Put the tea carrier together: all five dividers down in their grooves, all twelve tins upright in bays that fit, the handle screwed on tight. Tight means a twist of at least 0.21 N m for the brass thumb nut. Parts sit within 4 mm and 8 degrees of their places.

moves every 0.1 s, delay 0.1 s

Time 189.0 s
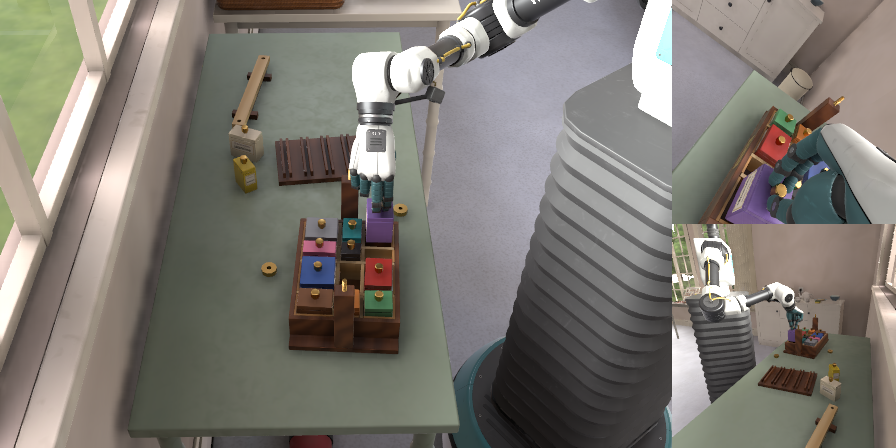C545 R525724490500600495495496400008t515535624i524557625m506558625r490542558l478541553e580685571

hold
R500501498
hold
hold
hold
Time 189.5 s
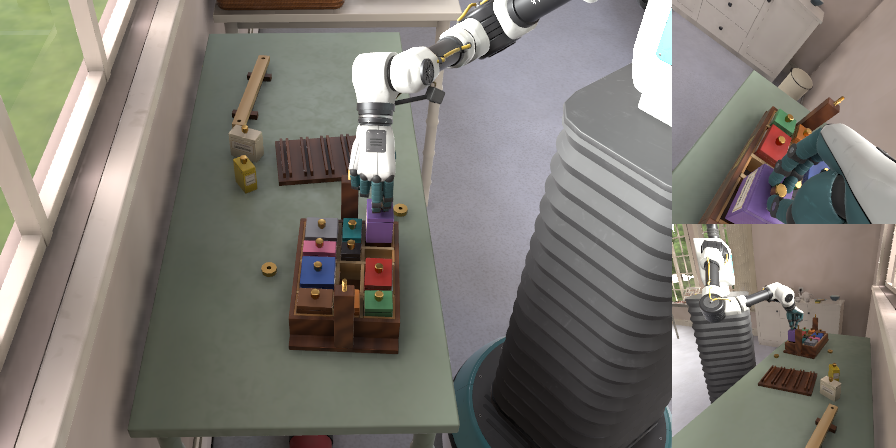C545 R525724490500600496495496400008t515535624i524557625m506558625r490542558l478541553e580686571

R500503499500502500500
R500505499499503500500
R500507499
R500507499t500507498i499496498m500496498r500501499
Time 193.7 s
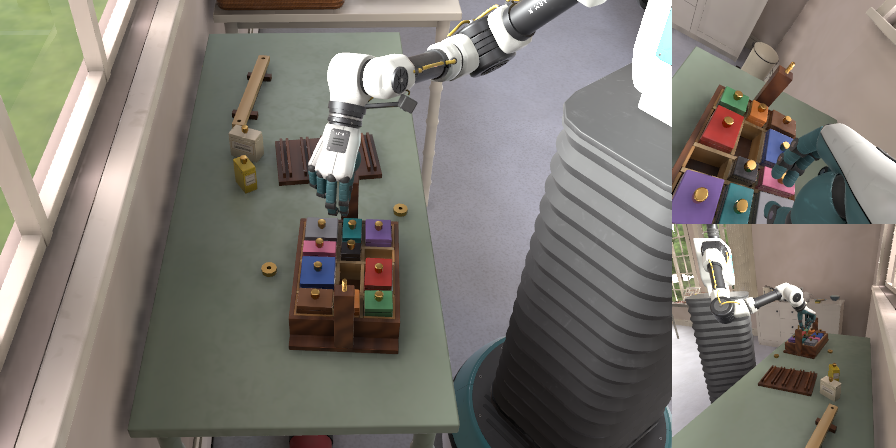C545 R508723488500600495471495404022t516528624i524565625m506565625r490541566l479539560e575690560

R457501508501521501500
R460501512501521501500
R462501515500521501500
R464501519500520501500
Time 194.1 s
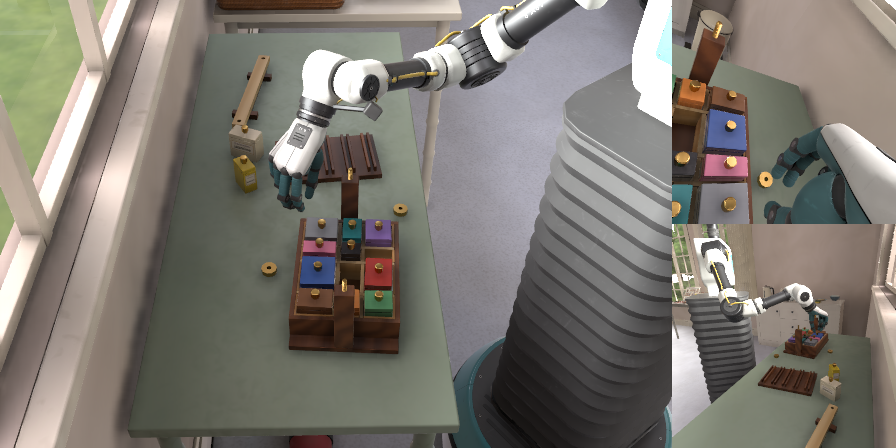C545 R488723492499600496443495418022t516528624i524565625m506565625r490541566l479539560e570690552

R468501521500520501500
R470500525501521501500
R472500528501521501500
R475501532501520501500
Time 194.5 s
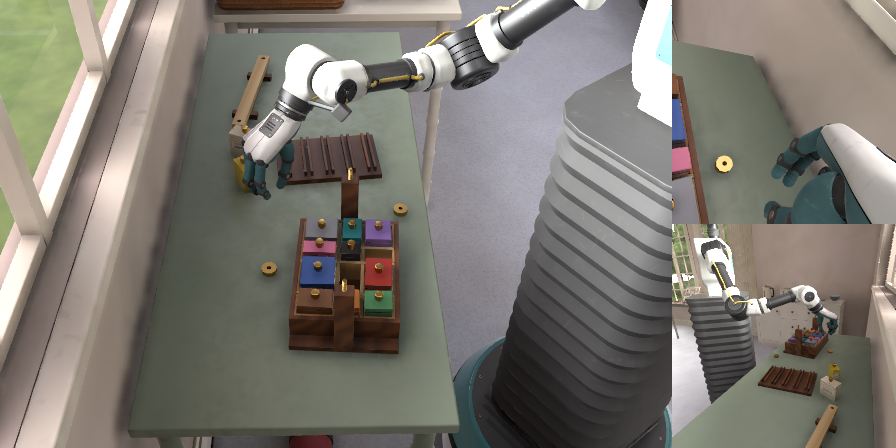C545 R474723500497600496423495437022t516528624i524565625m506565625r490541566l479539560e566689549

R477501535501520500500
R480500539501520500500
R482500541500520501500
R485501545500521501500
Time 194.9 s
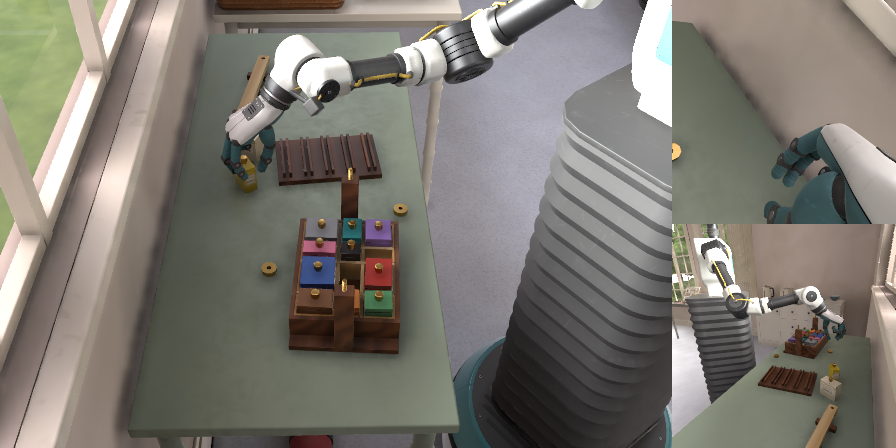C545 R464723513497600498409496460022t516528624i524565625m506565625r490541566l479539560e564686551

R488504546500520500500
R490511549501520500500
R493519546501518500500
R496525532501512500500
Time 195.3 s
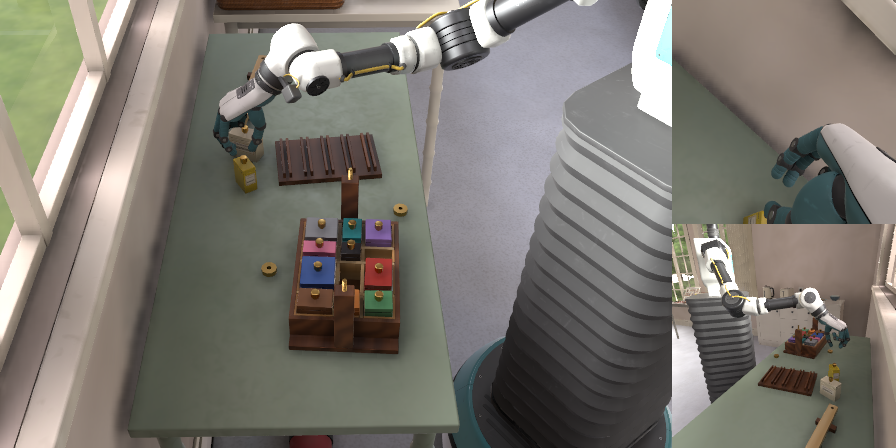C545 R459725532496600498401496486022t516528624i524565625m506565625r490541566l479539560e563682556

R499526517501506501500
R501518505
hold
R501501499500500500500
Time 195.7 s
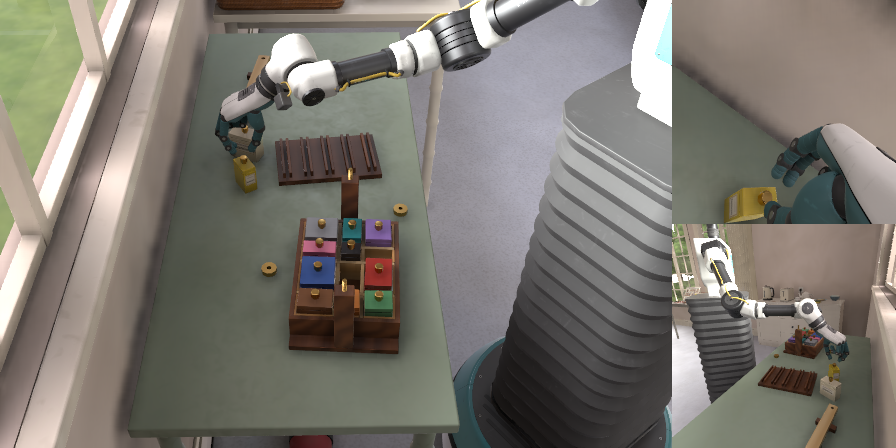C545 R457734541496600500400496498022t516528624i524565625m506565625r490541566l479539560e564683555

R501500499
hold
R501504500
R501512500
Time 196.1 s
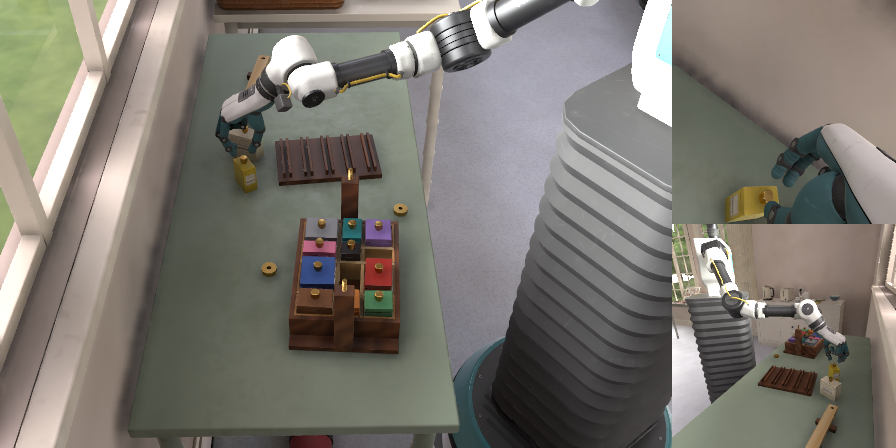C545 R457734541496600500400496498022t516528624i524565625m506565625r490541566l479539560e564683555

R501517499t499504500i500496500m500495500
R501516498
R501511499t500504500i500496500m500495500
Rt500504500i500495500m500494500
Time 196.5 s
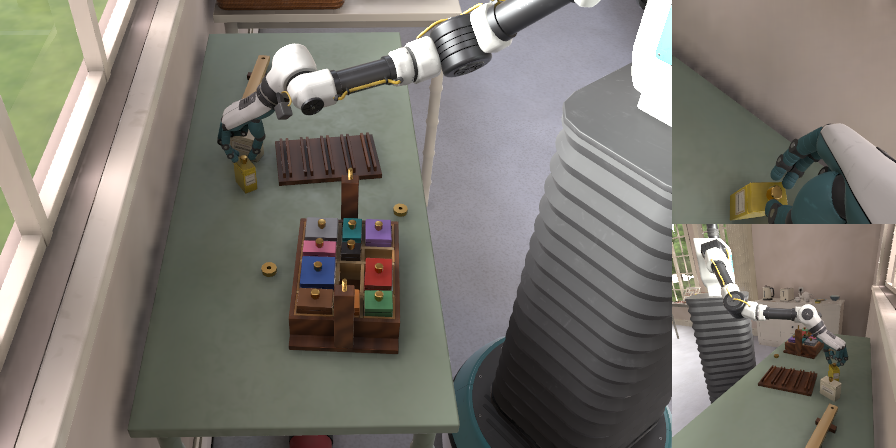C545 R457739541496600499400496498016t515531624i524562625m506562626r490541566l479539560e564685553

Rm500495500
Rt500504500i500495500m500494500
Rt500499500i500495500m500499499
R501501499i500497500
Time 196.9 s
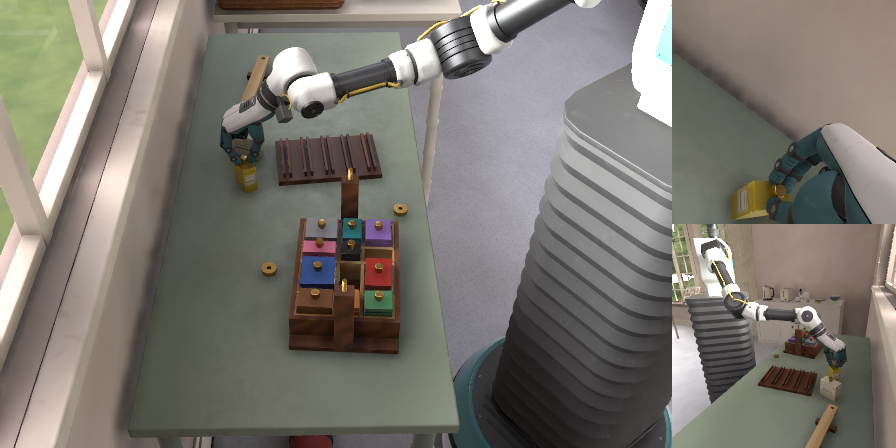C545 R457740541496600500400496498009t515533625i524558625m506557626r490541566l479539560e564685552

Rt500506498i499499499m500496498l500500499
R501499499t501508498r500500497l500500497
R501490499
R502478498500499500500r500500497
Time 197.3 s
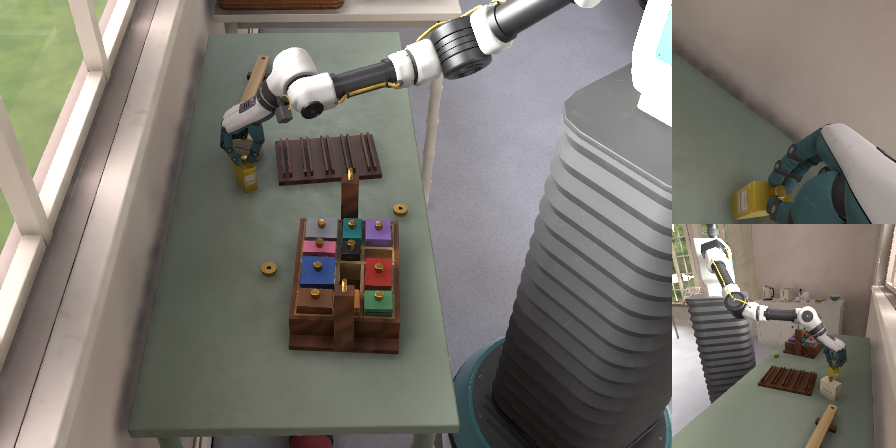C545 R457740541496600500400496498008t515533624i524557625m507556626r490541565l479539559e564685552

R504462493500495500500i500498500r500500497l500500498
R508452486500491500500i500497499l500501498
R513451474500487500500
R519457463500485500500t499506498r500501498l500501498
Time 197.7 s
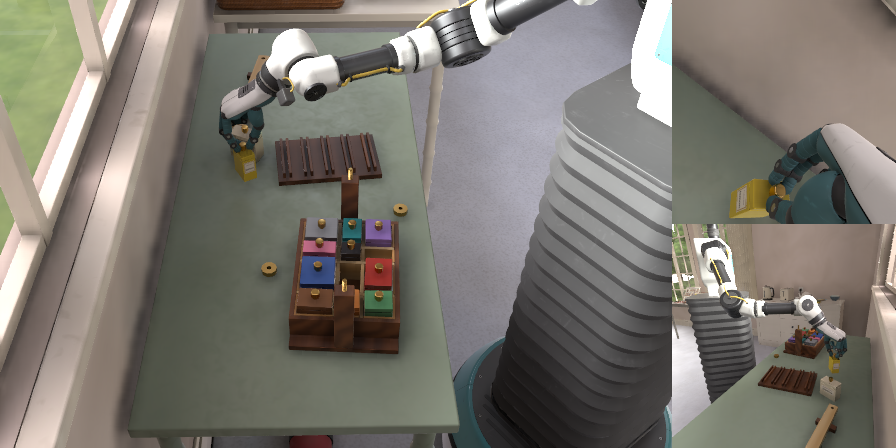C545 R458728538496600499400496492008t516534624i524557626m507556626r490541561l478540556e564682559

R525470455500484500500t499507498i499497499m499495498
R529478451500483500500t500508498r500501498l500501498
R533488450500483499500r499501498
R536493450500482500500m500496498
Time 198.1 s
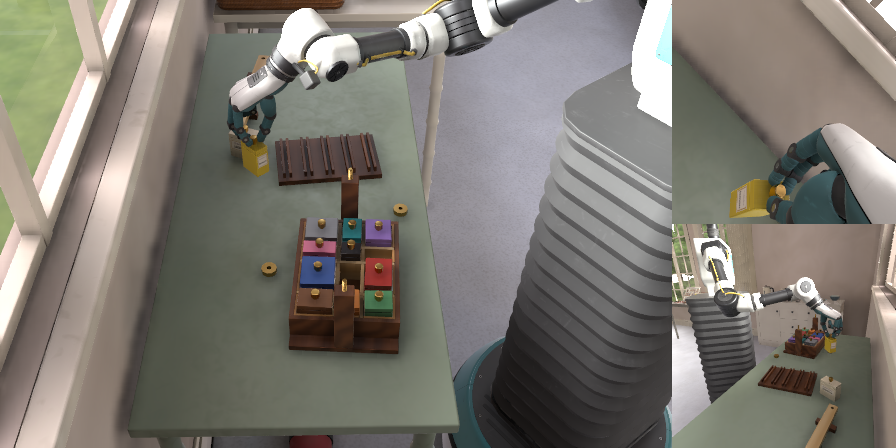C545 R467714523495600499404495472008t515534624i524557625m506556626r490542559l478541553e566680563

R539498452499482500500
R541500454499482500500
R543500457500483499500
R546501458500483499500t499506498
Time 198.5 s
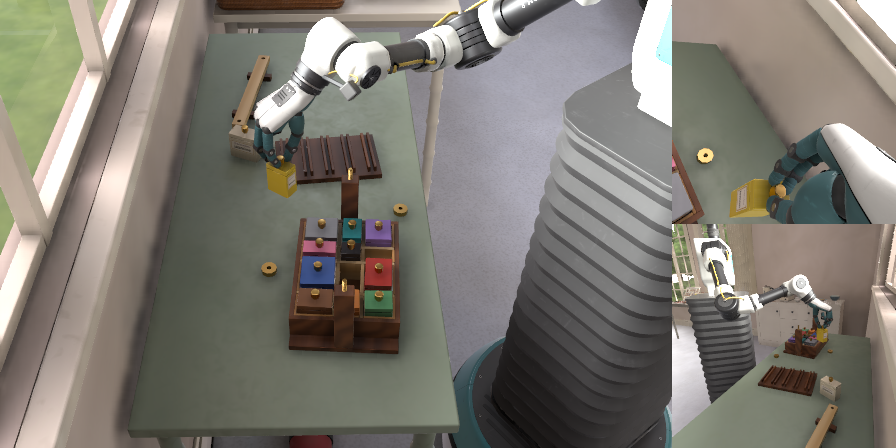C545 R481712504495600498414495450008t515534624i524557625m506556626r490542558l478541553e570686560

R548500461500483499500t499507498
R550501464500483500500
R552501467500483500500
R553503469499483499500
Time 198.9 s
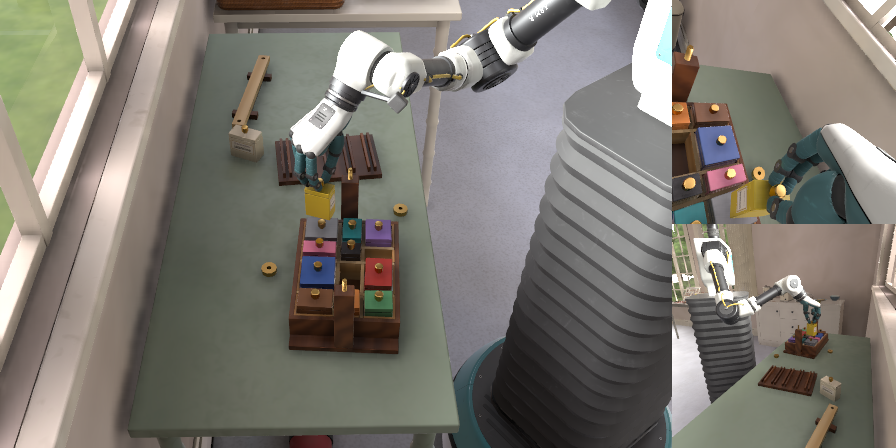C545 R497712491496600497425496434008t515534624i524557625m506556626r490542558l478541553e578694553

R552511473499484499500
R547521478500487499500
R532529485500492500500
R516529492500496500500
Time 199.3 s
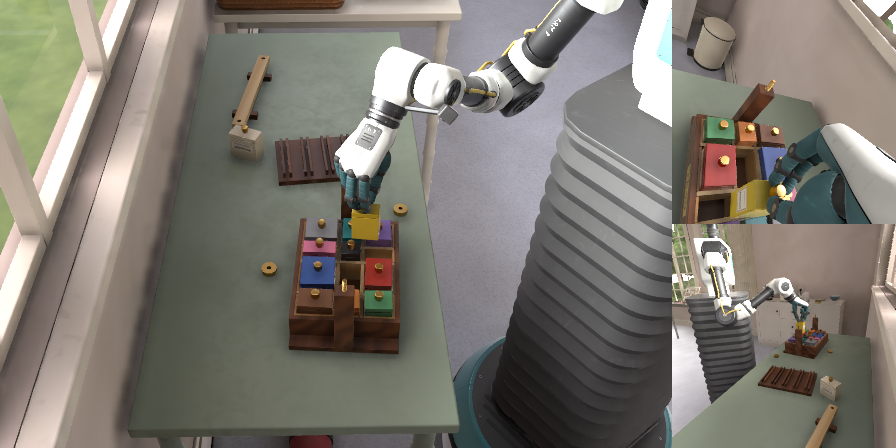C545 R520716479497600496443495418008t515534624i524557625m506556626r490542558l478541553e591703545

R505521497
hold
hold
hold
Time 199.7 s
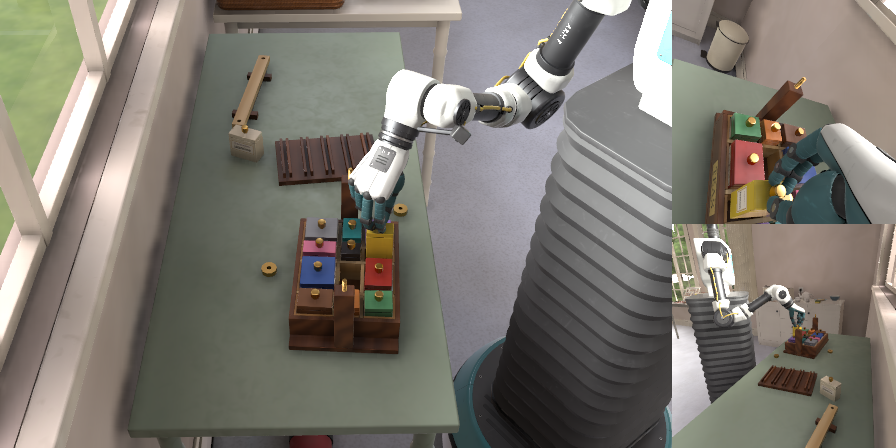C545 R524724477497600496446495416008t515534624i524557625m506556626r490542558l478541553e598705542

hold
R501502499500498501500
R501505499500496502500
R501507500
R501508499
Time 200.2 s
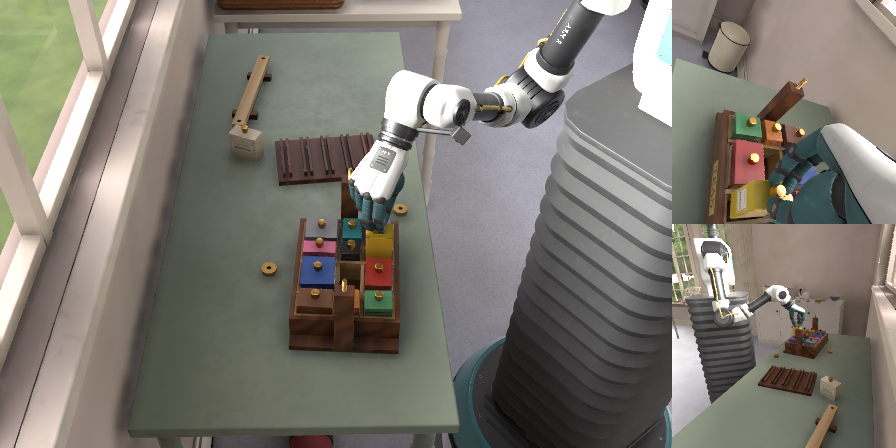C545 R524724477496600496448495415008t515534624i524557625m506556626r490542558l478541553e598705543

R500508499
R501508499
R501505499500500501500
hold
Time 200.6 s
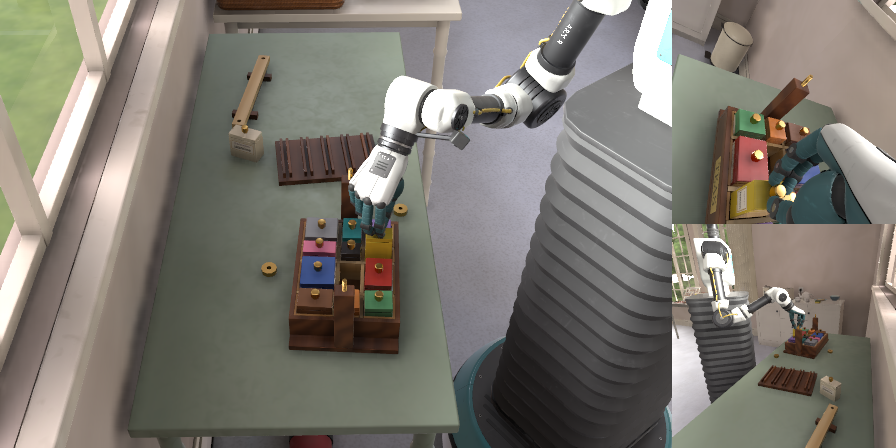C545 R524727477496600496449495414008t515534624i524557625m506556626r490542558l478541553e599705543

hold
hold
R500507499
R500514499
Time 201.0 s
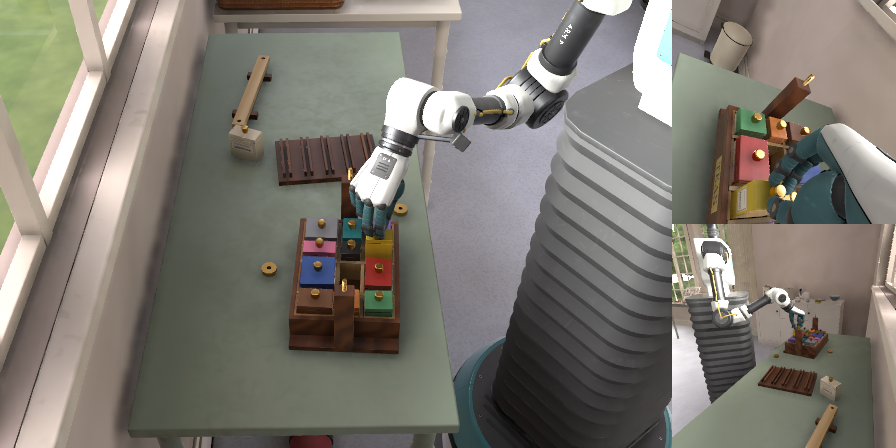C545 R524727477495600496449494414008t515534624i524557625m506556626r490542558l478541553e600706543

R501519500
R501518499
R501516499
R500513499
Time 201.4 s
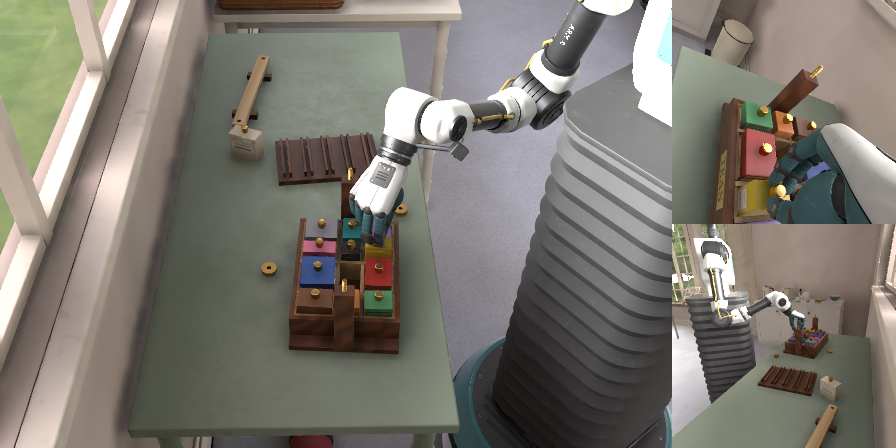C545 R524733477495600496449494414008t515534624i524557625m506556626r490542558l478541553e602706542

R500508500
hold
R501501499
hold
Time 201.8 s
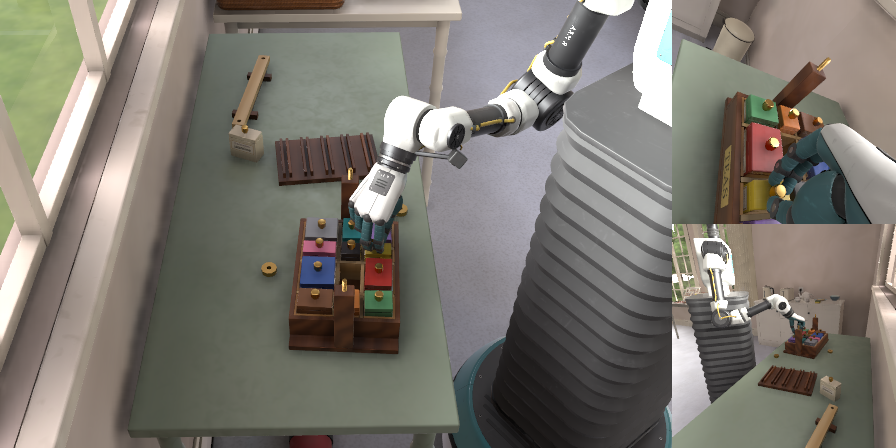C545 R524736477495600496449494414008t515534624i524557625m506556626r490542558l478541553e603706542

hold
Rt500504499i500498499m500498499
Rt501500500i500499500m500499500
Rt500498500i500502500m500502500
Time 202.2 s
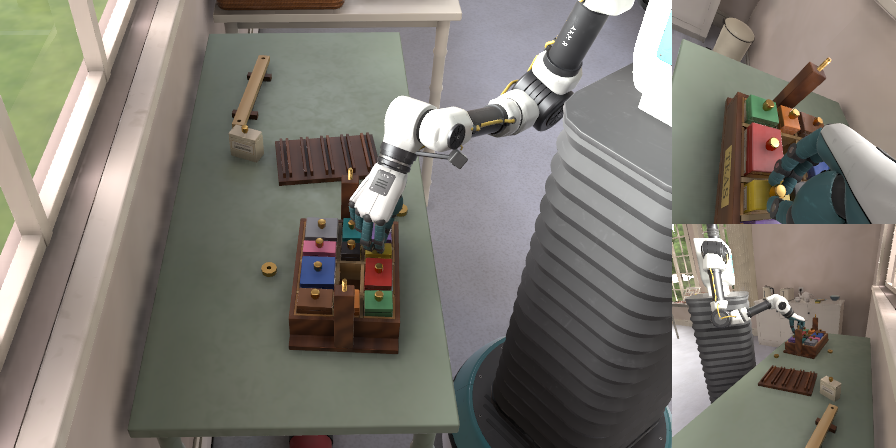C545 R524736477495600496449494414008t515534624i524557625m506557626r490542558l478541553e603706542

Rt500496500i500505500m500504500
Rt500494500i500508500m500509500r500500502l500500501
Rt500496500m500508499l500499504
Rt500499500m500504499r501497504l500499503
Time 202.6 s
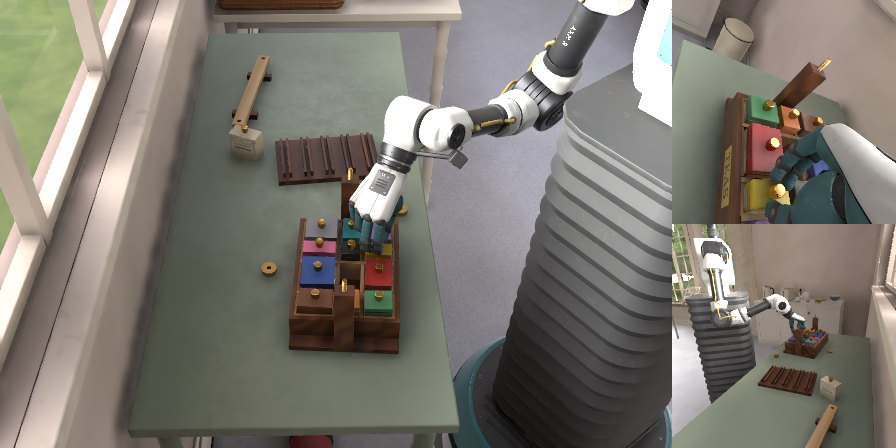C545 R524736477495600496449494414019t515529624i524563625m506563626r490542559l478541553e603706542

Rr501498504l501497504
Rr500498504l501499503
Rl501499503
Rr500500502
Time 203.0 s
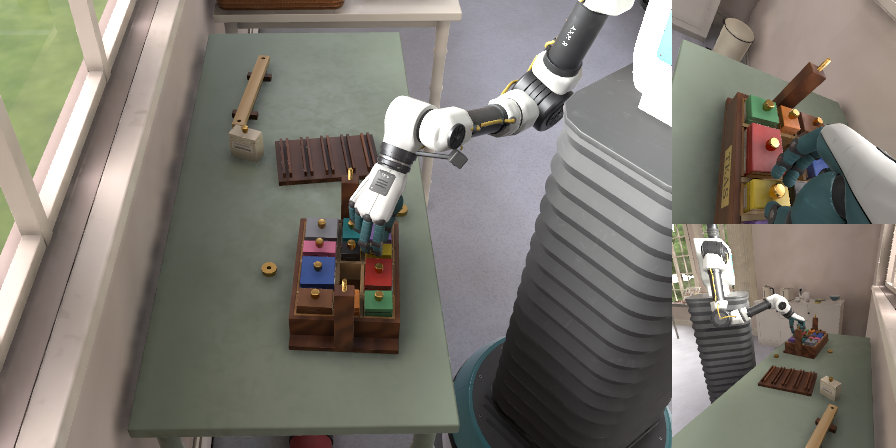C545 R524736477495600496449494414022t515529624i524565625m506565625r490540563l478539558e603706542

hold
R500496499r500501501
R499487500r500501501
R487482503500502500500
R469485509501505500500r500500501
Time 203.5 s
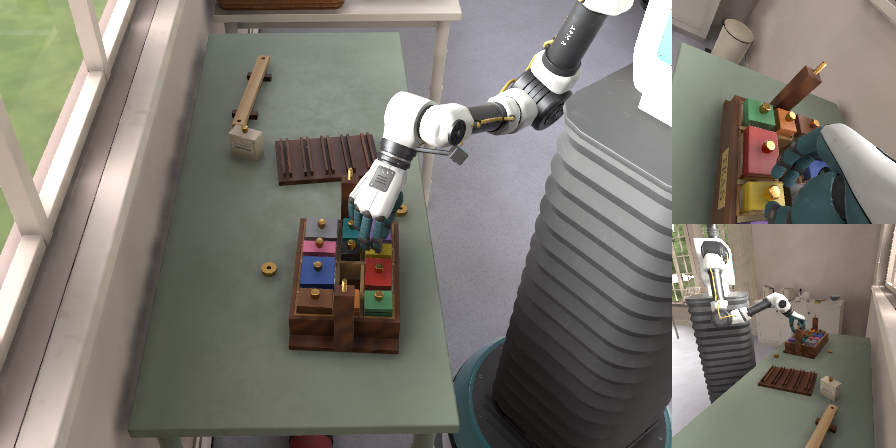C545 R523733477495600496449494414022t515529624i524565625m506565625r490540565l479539559e602706542

R453492514500510500500
R446497518500515499500
R447500521500518499500
R448500524500520500500
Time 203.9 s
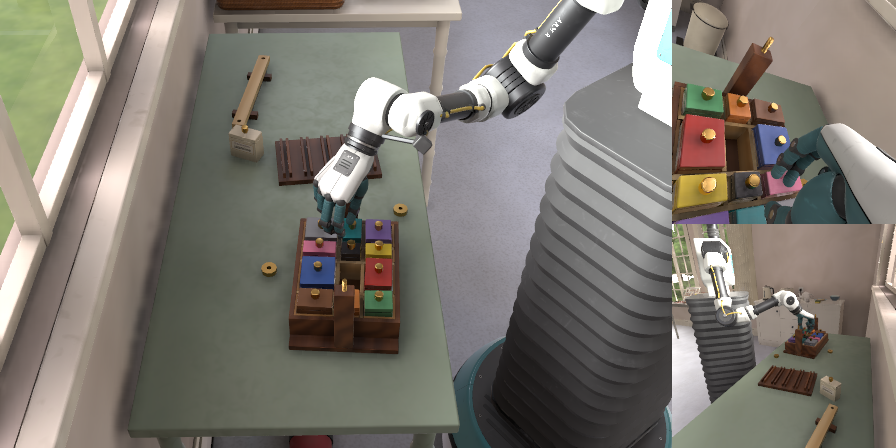C545 R505730483496600497437495423022t515529624i524565625m506565625r490540566l479539559e589702546

R452500526500521501500
R455500529500522501500
R458500531500521500500
R461501533501521500500
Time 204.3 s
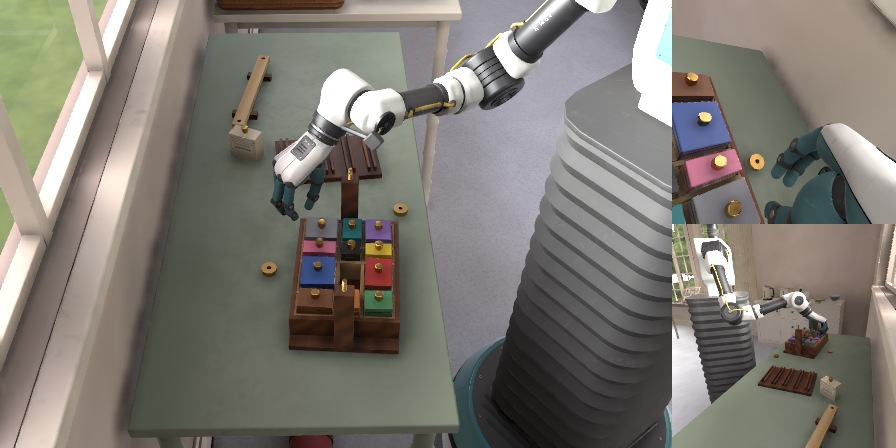C545 R486730494495600498418495443022t515529624i524565625m506565625r490540566l479539559e579697546

R463501536501521500500
R467501538500521501500
R469500540500521501500
R472500543500521501500
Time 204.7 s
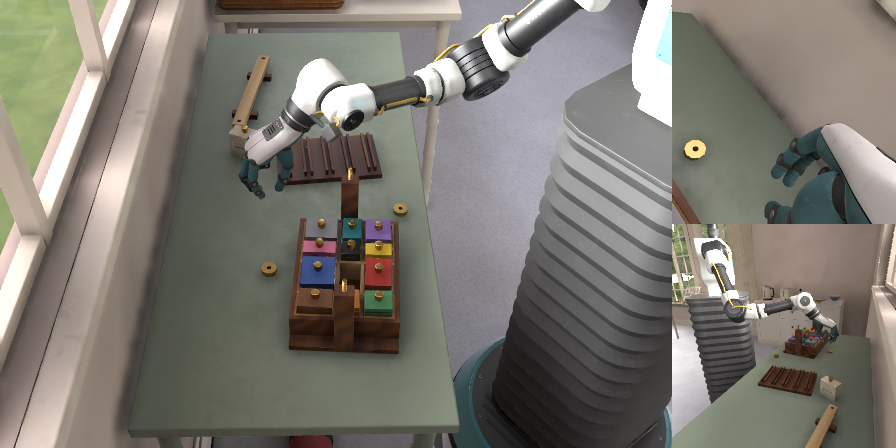C545 R472730508496600499405495468022t515529624i524565625m506565625r490540566l479539559e572693547

R475500544500521500500
R479500547501521500500
R481500549501521500500
R485500551500521501500
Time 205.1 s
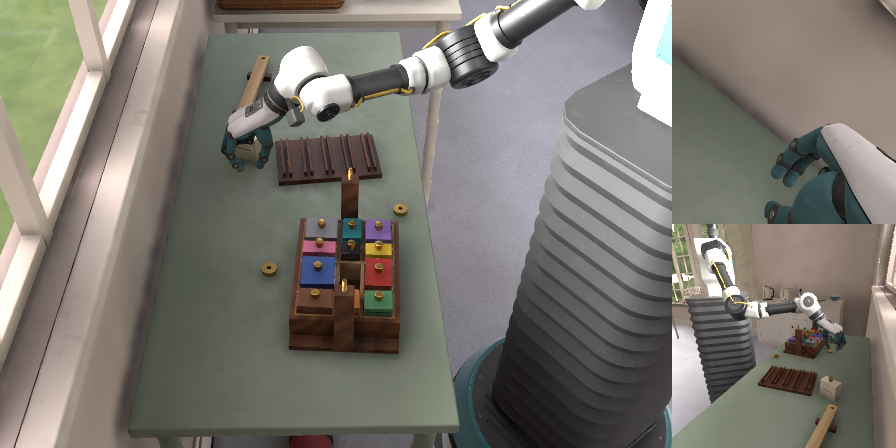C545 R462730526496600500400496496022t515529624i524565625m506565625r490540566l479539559e566688549

R487500553500521501500
R490500555500521500500
R493500556500519500500
R496500559501517500500
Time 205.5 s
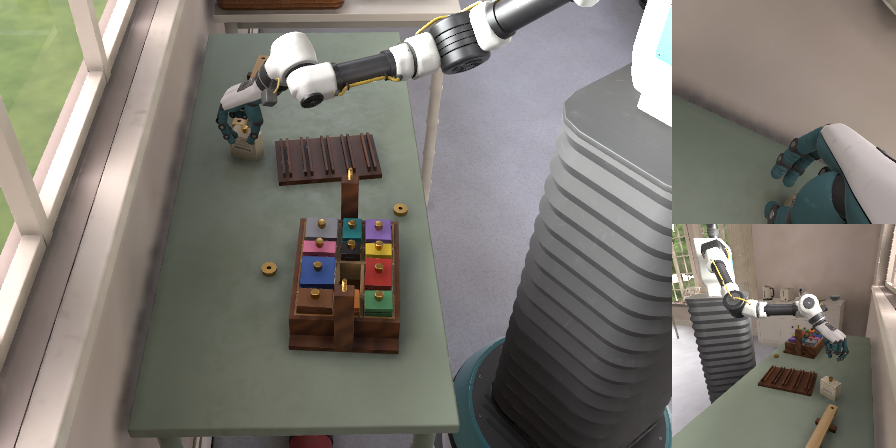C545 R457730547496600501403496525022t515529624i524565625m506565625r490540566l479539559e563684554

R499505551501512500500
R501511536500507500500
R502513520
hold
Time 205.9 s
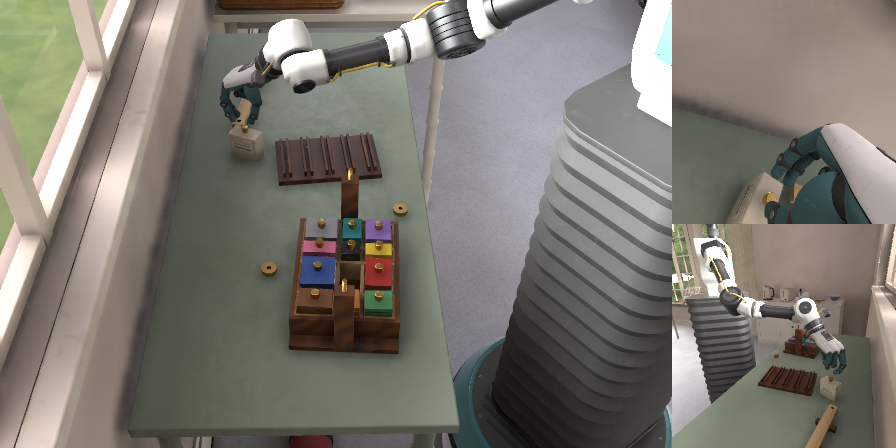C545 R456733565496600501408496539022t515529624i524565625m506565625r490540566l479539559e562679559

R501502501501500501500
hold
hold
hold
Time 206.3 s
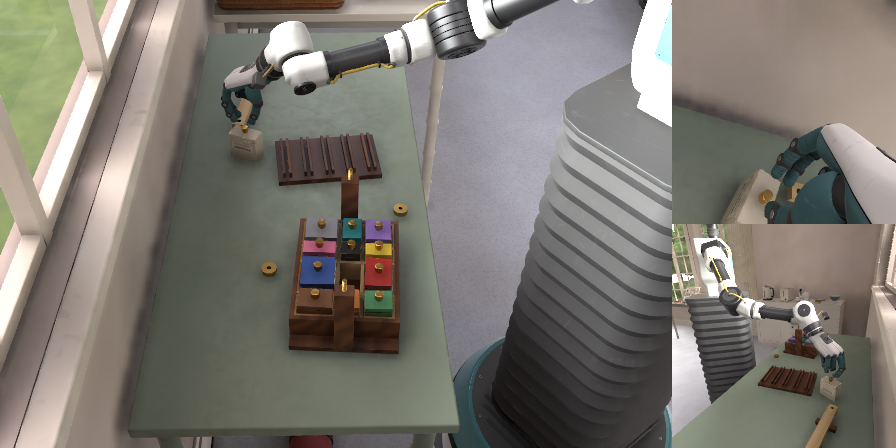C545 R456734567496600502408495539022t515529624i524565625m506565625r490540566l479539559e562679559

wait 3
R501499500
hold
R501500500
hold
R501502499
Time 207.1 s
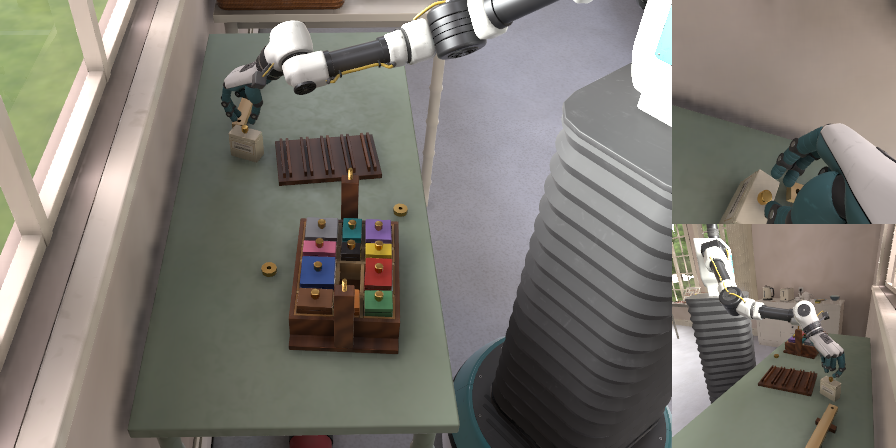C545 R456734567496600502408495539022t515529624i524565625m506565625r490540566l479539559e562679559

R501508499
R501515499500501500500t500505500i500495500m500496500
R501517499
R502515499t500505500i500495500m500496500
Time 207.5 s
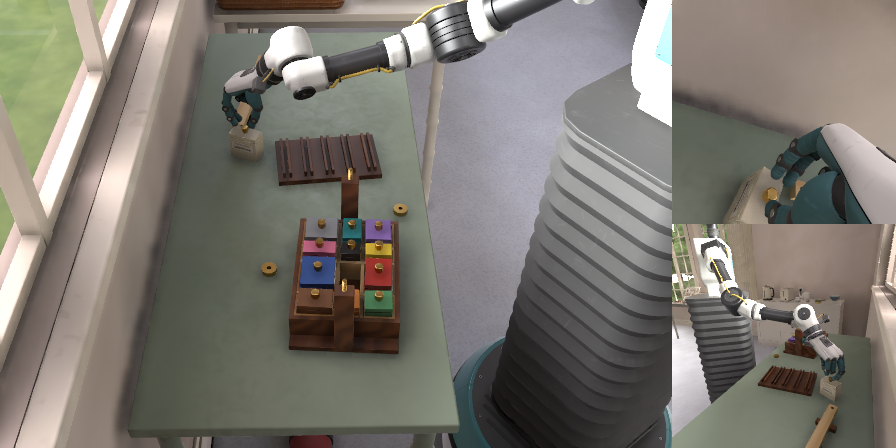C545 R456737567496600502408496539017t515531625i524563626m506563625r490540566l479539559e561680557

R502509499500500500500t500505500i500494500m500496500
Rt500505500i500495500m500496500
R501501499t500501500i499494500m500496500
Rt500502499i499497499m499500500
